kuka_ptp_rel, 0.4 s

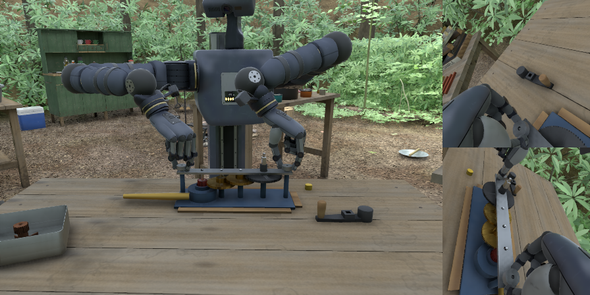R joints 94 66 -93 109 95 -53 -6, 519 -235 94, -1 -1 -100, 67 74 -1, 10, tips 14 29 124, 16 63 125, 6 44 67, -10 40 59, -21 40 54. L joints 106 2 -111 80 -98 98 -50, 571 19 96, 0 1 -100, -56 -83 0, 8, tips 14 -31 124, 16 -64 125, 7 -44 67, -10 -40 59, -21 -40 54. Torso joints 582. Base. Camera 1305 -274 360, -95 17 -27, 18 98 -1

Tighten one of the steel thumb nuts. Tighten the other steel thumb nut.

R: PTP_REL {A1 1.48, A2 -3.02, A3 -1.24, A4 10.25, A5 -29.66, A6 -14.15, A7 57.27}
R: GRIP(0.0)
R: SET_thumb({thumb_x 0.8, thumb_y 2.9, thumb_z -0.3})
R: SET_index({index_x 0.0, index_y -2.5, index_z -0.1})
R: SET_middle({middle_x 0.1, middle_y 0.6, middle_z -2.9})
R: SET_ring({ring_x 0.1, ring_y 0.7, ring_z -1.3})
R: SET_little({little_x -0.6, little_y 1.0, little_z -2.4})
L: PTP_REL {A1 1.10, A2 11.87, A3 0.92, A4 15.61, A5 -12.50, A6 -18.50, A7 -25.95}
L: GRIP(0.0)
L: SET_middle({middle_x 0.1, middle_y -0.6, middle_z -2.5})
L: SET_ring({ring_x -0.4, ring_y -0.8, ring_z -1.6})
L: SET_little({little_x -0.5, little_y -1.4, little_z -2.5})
